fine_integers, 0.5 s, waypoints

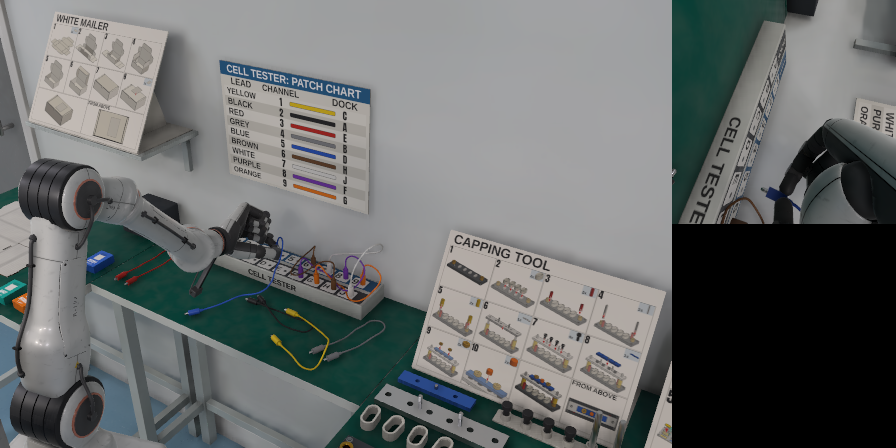R 721 -134 111, 55 -72 -43, 81 58 6, 0, tips 24 53 154, 26 79 156, 9 64 89, -14 61 80, -31 59 72. Base. Camera -620 -691 983, 83 26 -49, 29 -96 -1
72111,-13357,11080,9712,18102,-5411,0,2383,5278,15390,2617,7881,15623,904,6380,8865,-1422,6109,7952,-3110,5943,7218,0,0,0

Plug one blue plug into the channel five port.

76175,-16881,8926,9151,18254,-5954,42,2526,6256,14951,2749,6883,15078,901,6383,8858,-1443,6149,7920,-3047,5941,7219,2,-2,-1
